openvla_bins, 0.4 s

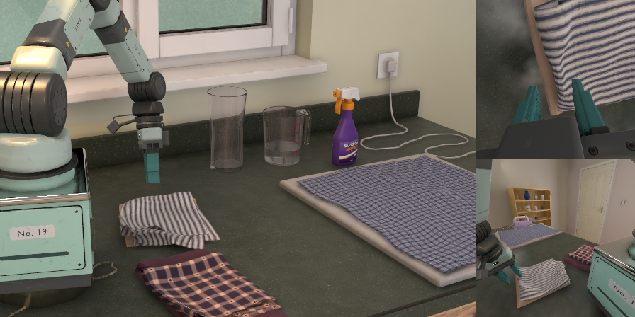R -210 48 1910, 6 100 4, 22 2 -97, 41. Camera 767, 2 -94 -34

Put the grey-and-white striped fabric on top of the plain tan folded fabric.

124 64 125 175 125 140 255
